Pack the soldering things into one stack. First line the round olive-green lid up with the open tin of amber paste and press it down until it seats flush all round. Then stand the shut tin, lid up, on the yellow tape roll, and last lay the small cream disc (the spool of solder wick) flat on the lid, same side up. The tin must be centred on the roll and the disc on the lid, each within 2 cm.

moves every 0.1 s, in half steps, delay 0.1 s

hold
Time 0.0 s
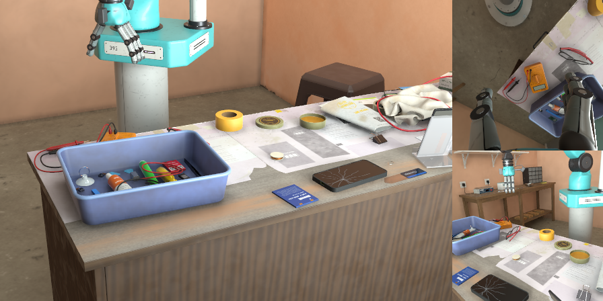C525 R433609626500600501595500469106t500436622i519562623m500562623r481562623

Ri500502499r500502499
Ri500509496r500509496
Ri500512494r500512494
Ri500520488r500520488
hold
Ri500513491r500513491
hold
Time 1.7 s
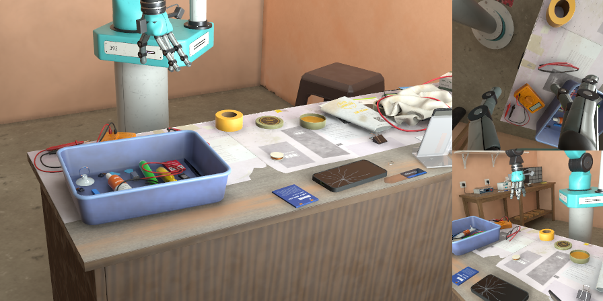C525 R461617634505600506576500435080t500449624i519583611m500544625r481583611

R614532535506546493500t500508501i500502498m500486500r500502498
R615530532505548491500t500524501i500499501m500462496r500499501
R615532532504548489500t500500499i500502498m500503499r500502498
R613532533504546489500i500503497r500503497
R616532534505546491500i500503497r500503497
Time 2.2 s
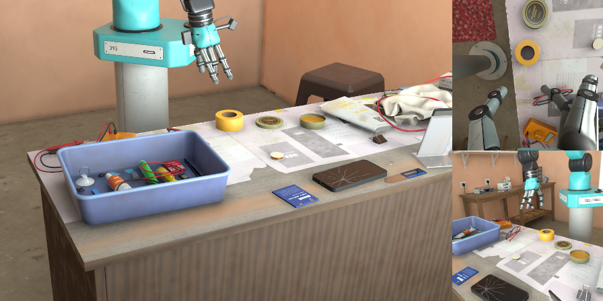C525 R491625643515599507542500409060t500458624i519583612m500532624r481583612

R615534532502544490500i500503497r500503497
R610544532500542491500
R605552530500538491500
R593562527501534493500m500501500
R574566520501530493500
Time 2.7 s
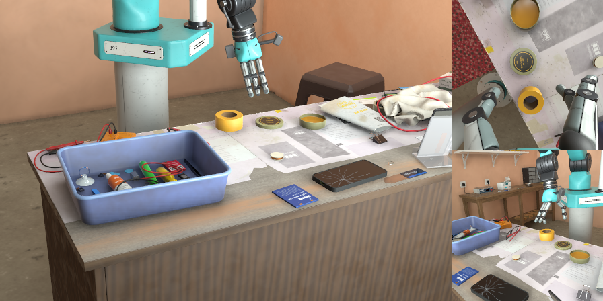C525 R520637651523597501506500400087t500449622i519582612m500550623r481582612

R549562511499522494500
R526548504498512496500
R510526502
hold
R500500500
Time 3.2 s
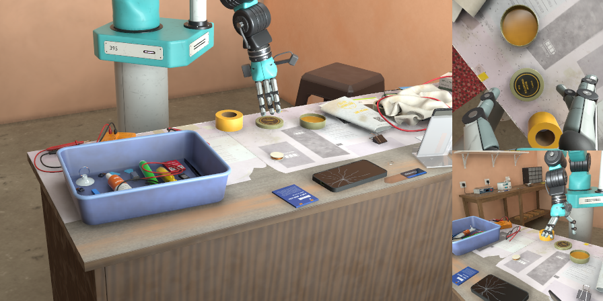C525 R530649653526597498493500400088t500448622i519582612m500551623r481582612

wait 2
R496520500
R491540500
R492552501
R496548502
R498538501
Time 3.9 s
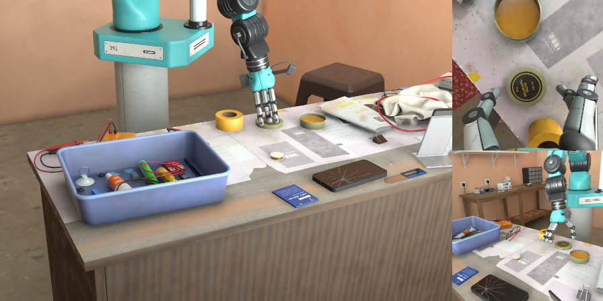C525 R528657653526597498493500400088t500448622i519582612m500551623r481582612

R499524498
R499512498
R500506500
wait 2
Rt500505500m500496500
Rt500508500m500492500
Rt500512500m500489500
Rt500513501m500486501
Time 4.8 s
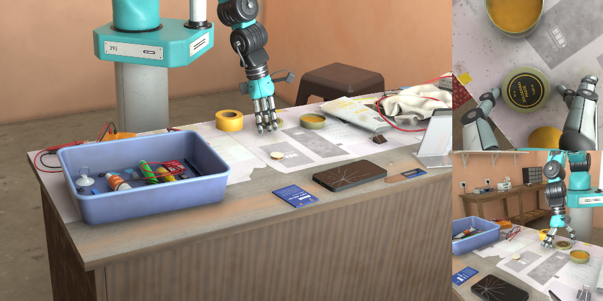C525 R528661653526597498493500400085t500449621i519582612m500549622r481582612

Rm500486501
Rm500488501
Rt500508500m500494500
Rt500500501i500503497r500503497
Rt500501501i500501499m500493500r500501499
Rt500503501i500499500m500490500r500499500
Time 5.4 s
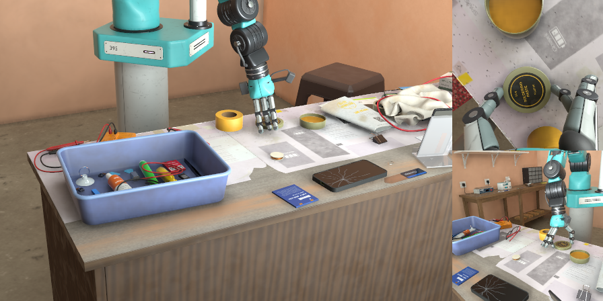C525 R528660653526596498493499400072t500455621i519582612m500541623r481582612

R499502503i500499501r500499501
R499494503
R499480503
R503464501
R518454501500498500500t500505500i500499500m500493500r500499500
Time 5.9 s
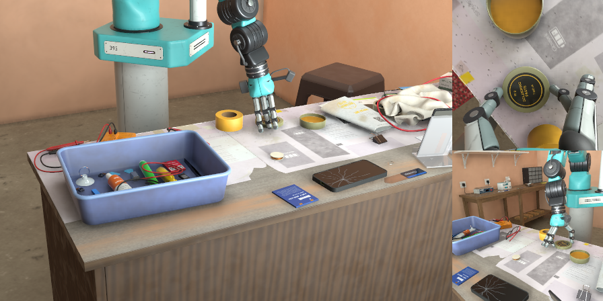C525 R528659653526597498493500400071t500453622i519580614m500539623r481580614

R541452499
R556464499500498500500
R555488500500498500500i500496502r500496502
R538502501
R518504501
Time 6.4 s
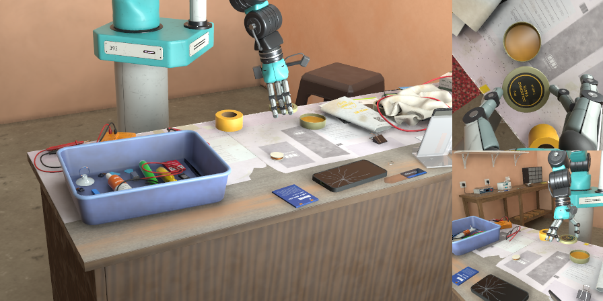C525 R538650653526597498494500400071t500454622i519578614m500539623r481578614

hold
hold
hold
hold
R517500499500500496500
R539502498501500488500
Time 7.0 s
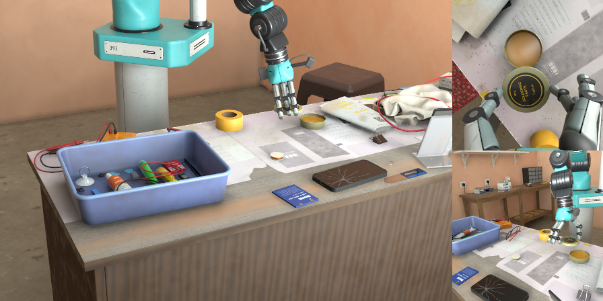C525 R542650653527596498494500400071t500454622i519575616m500539623r481575616

R556506499501500487500
R560508497501500487500
R552514499501498488500
R534522498501500493500
R520520500
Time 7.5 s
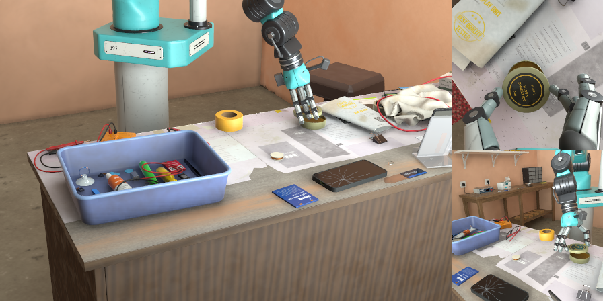C525 R554653652536593499495501400071t500454622i519575616m500539623r481575616

R509514500499500498500
R506506499
R508502499
R509502500500500504500
R506502499500500509500
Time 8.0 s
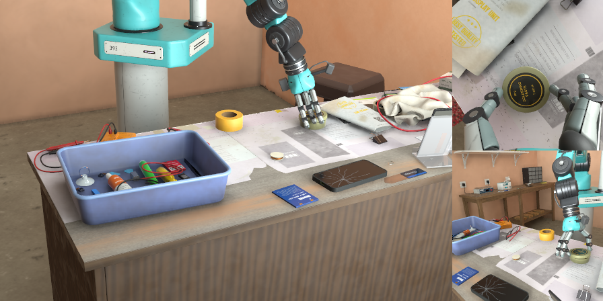C525 R557655652537593499495501400071t500454622i519575616m500539623r481575616

R504502500501500513500
R502504499502500514500
R500508500501500513500
R500510500500500509500
hold
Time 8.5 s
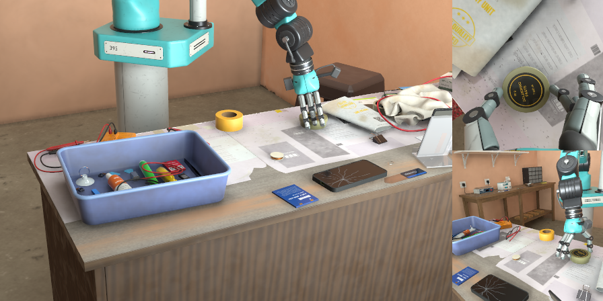C525 R557657652527596500495501400071t500454622i519575616m500539623r481575616

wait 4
Rt500514500m500479498
R500502500t500528497i500499501m500461489r500499501
R500506500t500541491i500498502m500445476r500498502
R500508500t500541491i500497502r500497502
R500512500t500542490i500495503m500445475r500495503
R500514500i500494503r500494503
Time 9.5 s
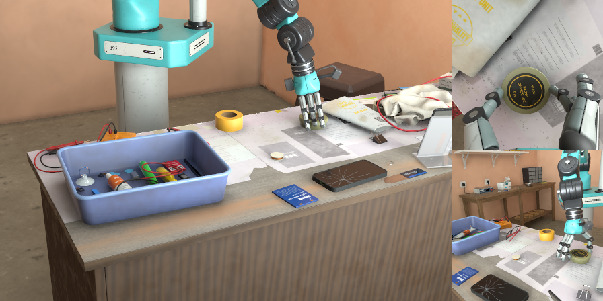C525 R557657652526597500495501400068t500455621i519574617m500538623r481574617

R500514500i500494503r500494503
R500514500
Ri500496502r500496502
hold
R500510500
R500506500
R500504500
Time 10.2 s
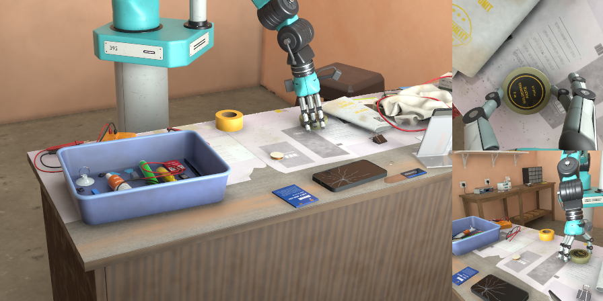C525 R557658652526597500495502400067t500456621i519566622m500538623r481566622

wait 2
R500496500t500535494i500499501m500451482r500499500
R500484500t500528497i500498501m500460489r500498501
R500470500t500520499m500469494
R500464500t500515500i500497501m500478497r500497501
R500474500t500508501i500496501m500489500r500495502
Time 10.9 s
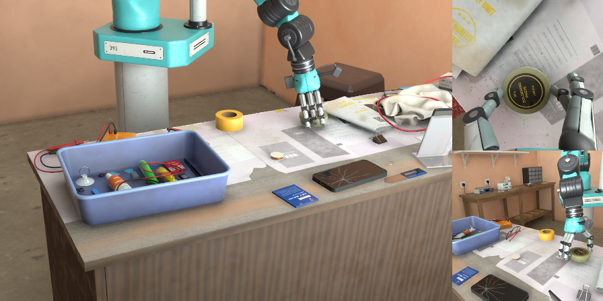C525 R557655652526597500495501400068t500455622i519564623m500538623r481564622

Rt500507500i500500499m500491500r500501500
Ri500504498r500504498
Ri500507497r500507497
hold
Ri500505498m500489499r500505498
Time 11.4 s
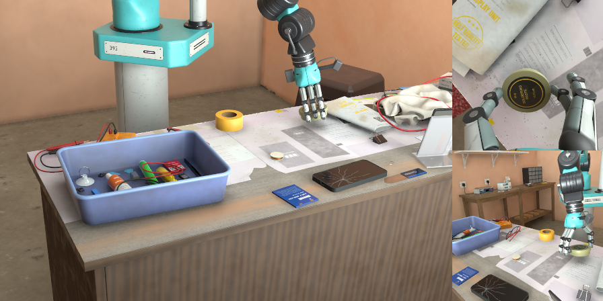C525 R557651652526597500495501400070t500454621i519565622m500539623r481565622

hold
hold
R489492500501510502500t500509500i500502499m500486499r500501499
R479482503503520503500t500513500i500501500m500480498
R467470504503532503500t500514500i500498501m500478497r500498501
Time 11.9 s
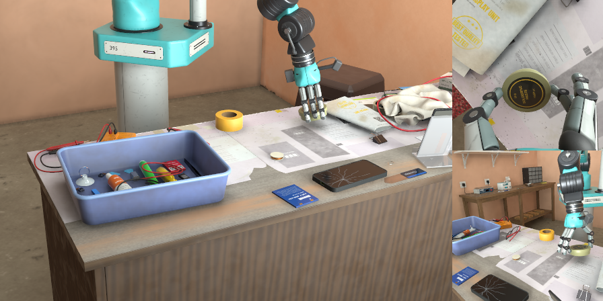C525 R557651652525597499492501400070t500455621i519570620m500539623r481570620

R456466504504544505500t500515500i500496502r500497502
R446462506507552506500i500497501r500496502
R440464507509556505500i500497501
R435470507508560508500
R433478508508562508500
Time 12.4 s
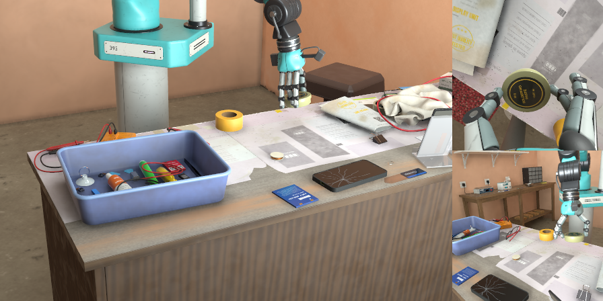C525 R545642654520598495454505411069t500455622i519567621m500538623r481566621

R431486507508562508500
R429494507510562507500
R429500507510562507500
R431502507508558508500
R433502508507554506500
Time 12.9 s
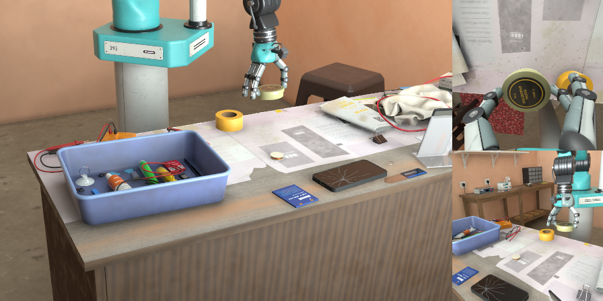C525 R526639656511599493413506451069t500455621i519566621m500538623r481566622

R440502507507548506500
R454502505504538505500
R469500503503526503500
R484500503501514502500
hold
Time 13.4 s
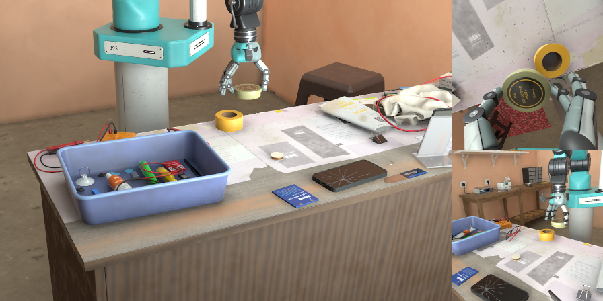C525 R512640657505600495401504488069t500455622i519566621m500538623r481566622

R500500500501500502500
hold
hold
hold
R486502484
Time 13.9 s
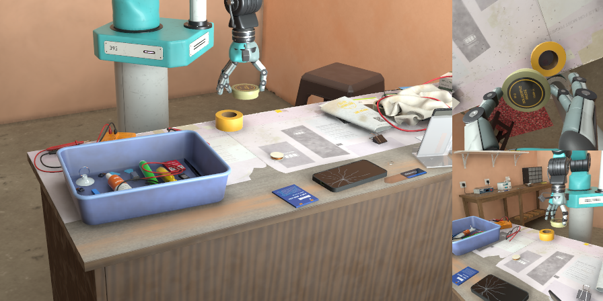C525 R511640657503600495401503490069t500455622i519566621m500538623r481566622

R468506468
R453514453
R451522449
R463532462
R483538481
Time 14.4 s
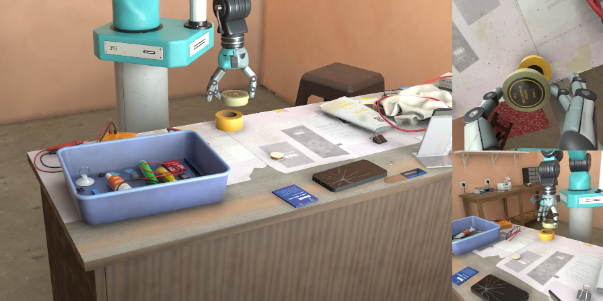C525 R503642649503600496401503490069t500455622i519566621m500538623r481566622

R496532495
R497522499
R500510500
hold
hold
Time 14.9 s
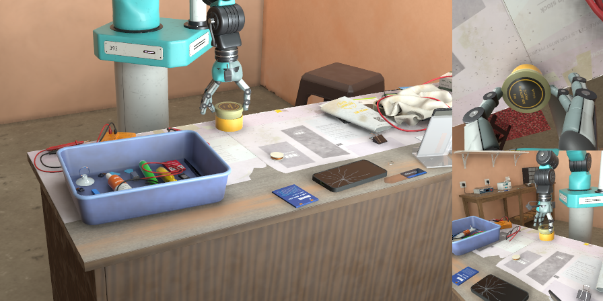C525 R501649646503600495401503490069t500455621i519566621m500538623r481566622

Rt500513501m500481499
Rt500504503i500506497m500492502r500506497
Rt500493503i500513493m500508503r500512494
Rt500484501i500514492m500517502r500515491
Ri500514491m500520499r500513491
Ri500510492m500516498
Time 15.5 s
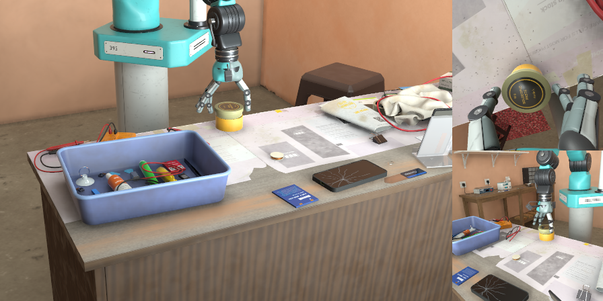C525 R501649646503600495401503490088t500446624i519578615m500549626r481579615

Rt500494498m500510497r500505496
Rt500496498
Ri500503497m500503499
R500490500i500503497r500503497
R500470500r500503497
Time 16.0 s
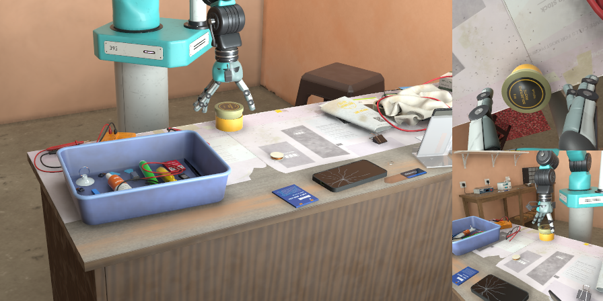C525 R501649646503600496401503490106t500437622i519583611m500562623r481583612

R504448494t500503500m500496500r500503497
R513430479497496499500t500507500m500492500
R527438457497490499500t500510500m500489500
R543462433496484500500t500511500m500489500
R551486418494478501500t500510500m500489500
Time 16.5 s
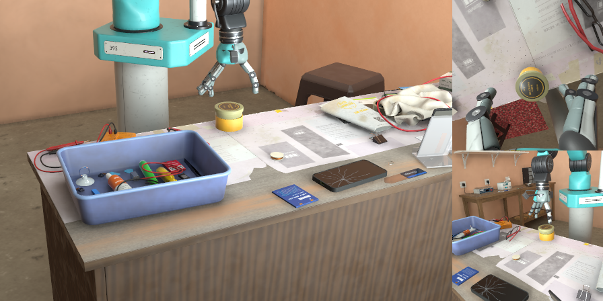C525 R505636640504600494401503485095t500444622i519582612m500554623r481582612

R555498412492474501500t500508500m500489498
R555506412492472501500t500507500m500489494
R556518414493470499500t500506499m500489490
R553530417493470499500t500506497m500489488
R548544422491472500500t500507494m500491491
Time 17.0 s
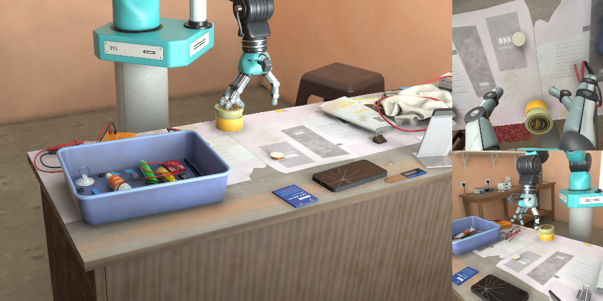C525 R519637617506599490408501461066t500455622i519582612m500536617r481583612

R544556430491474500500t500508491m500496494
R539566439491476500500t500509489m500498498
R531562451493482499500t500510490m500499499
R520550467t500510497i500503497m500492498r500503498
R511532480497496499500t500496503i500504497m500499500r500504497
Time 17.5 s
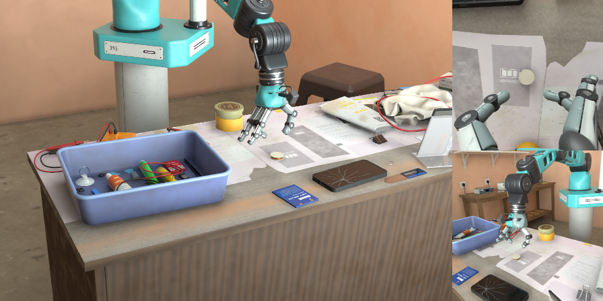C525 R529652602508599485418498443047t500468610i519582612m500529609r481583612

Rt500497500
Rt500499497
Rt500504498m500497499r500501499
Rt500510498i500499500m500485494r500499501
Rt500501499i500502498m500501500r500501499
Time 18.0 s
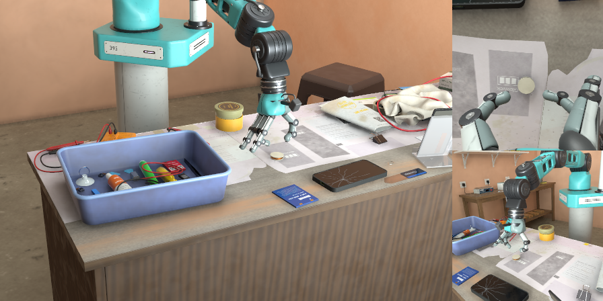C525 R530655600509598485418498442043t500469609i519585610m500526609r481585610

Rt500500498r500502498
Ri500502498r500502498
Ri500502498
R500510500t500498500i500503497m500503500r500502498
R500526500t500498500i500503497m500503500
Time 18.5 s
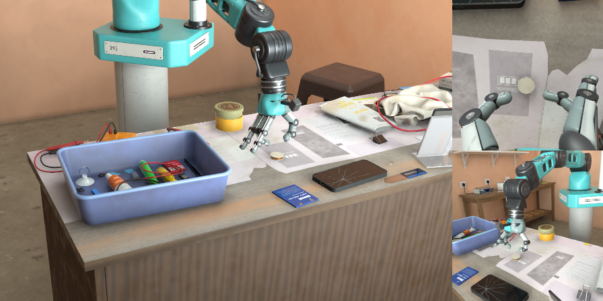C525 R530655600509598485418498443043t500470607i519582612m500528609r481584610

R500538500
R499536498
R500532500i500505495
R500526500
R500518500
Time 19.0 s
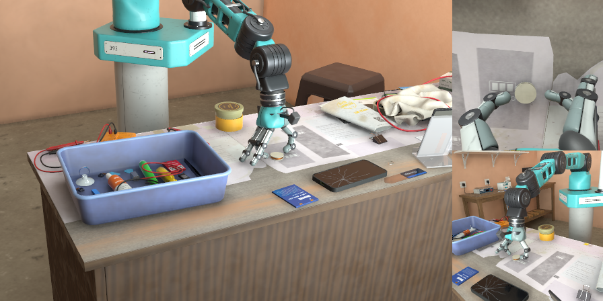C525 R530663600509598485418498443047t500469608i519582612m500530609r481584610

Ri500503497
Rt500505500i500503497m500497500r500501499
Rt500506501m500495501
hold
Rt500504501m500495501
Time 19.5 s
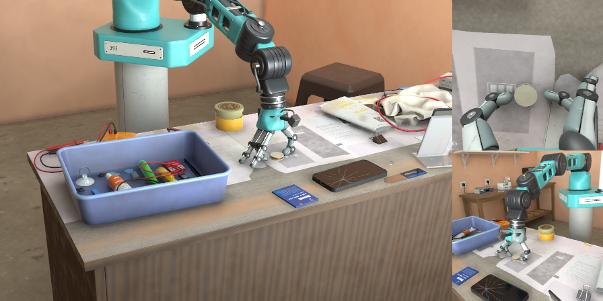C525 R530664600508598484418498443041t500472607i519583612m500528609r481586609

Rt500503500m500495500
Rm500495500
Rt500502500m500495500
Rt500502500m500495500
R498506501t500503500m500495500
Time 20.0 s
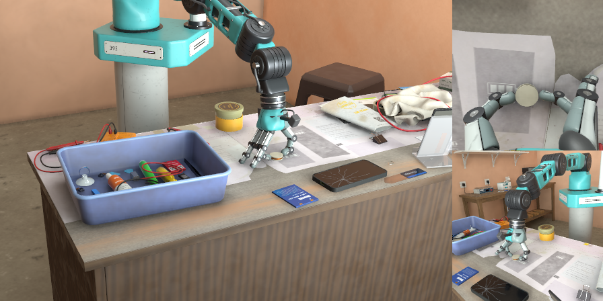C525 R530664600508598484418498443032t500475607i519583612m500522609r481586609

Rm500495500
Rt500499500m500499499
Rt500501499i500502499m500496498r500498502
R498504501i500499501m500495498r500495504
R500498500t500503500i500497503r500493505
R500492500i500495504m500495499
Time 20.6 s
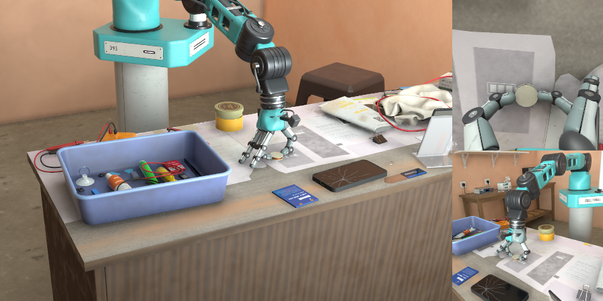C525 R530664600508598484418498443028t500476607i519583611m500519608r481586609

R500490500t500504500m500495499r500495504
R500486500t500504499i500496503r500495504
R499484498r500494504
R499476498t500502499i500499500
R500470500i500501499m500497499r500495504
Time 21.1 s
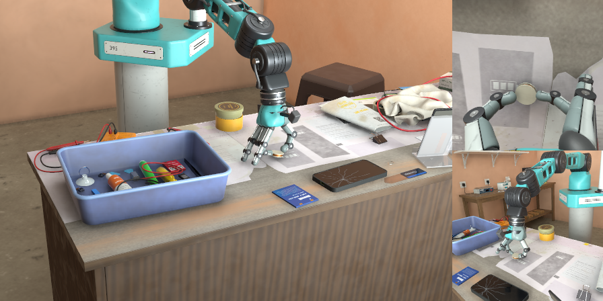C525 R530661600509598485418498443026t500477608i519578616m500518609r481579614

R500472500r500498502
R501486502i500499500r500499500
R500496500r500502499
hold
Rr500501499
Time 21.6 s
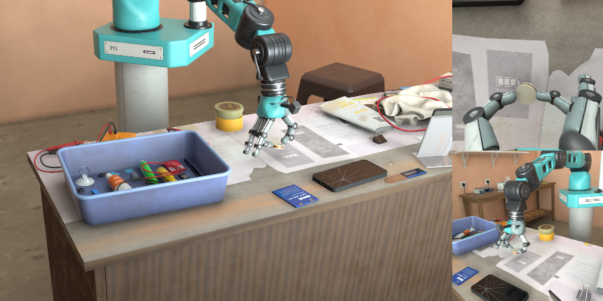C525 R530656600509598485418498443026t500477608i519576616m500518609r481575617

Rr500502498
hold
R497492503r500500499
R494480511
R488464523
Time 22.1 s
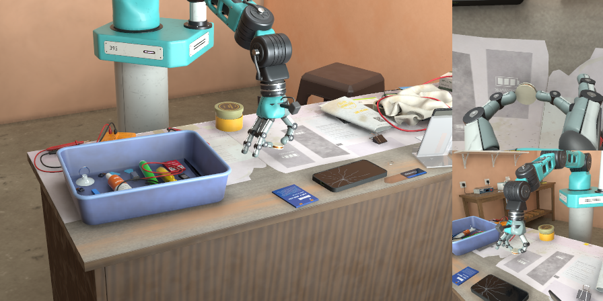C525 R530656600509598485418498443026t500477608i519576616m500518609r481578615

R480450535
R472440545502500499500
R465438555
R460444564
R457452571
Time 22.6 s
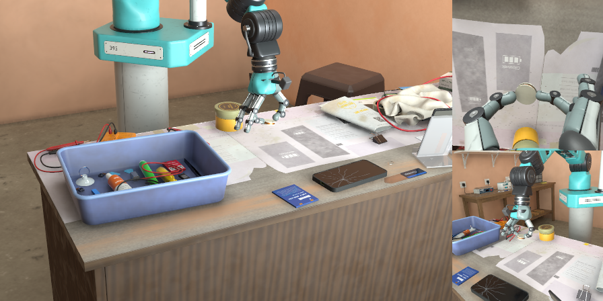C525 R524643610509598485418499443026t500476608i519576616m500518609r481576615

R453466576502498499500
R451480581
R449492582
R450498584
R451506576
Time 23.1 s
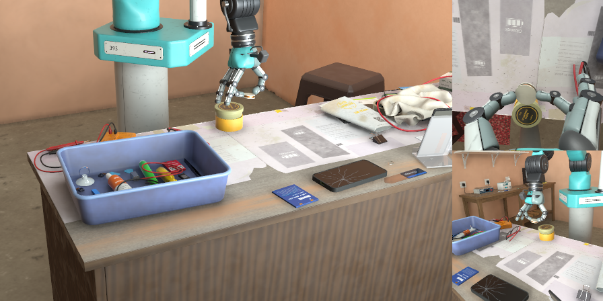C525 R512635630510598485419500442026t500476608i519576616m500518609r481576615

R458516569
R468522551
R479524536
R489518520502498499500
R495510509
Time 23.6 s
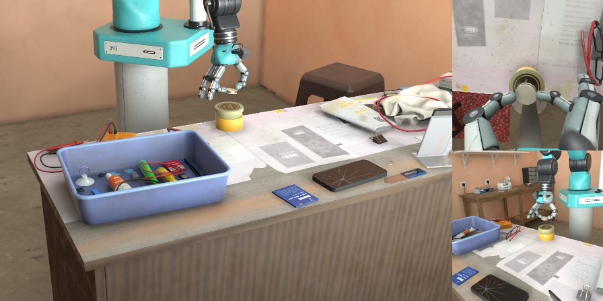C525 R502639646510598485419500442026t500476608i519576616m500518609r481576615

hold
hold
hold
R500518500
R497534499
R497538499
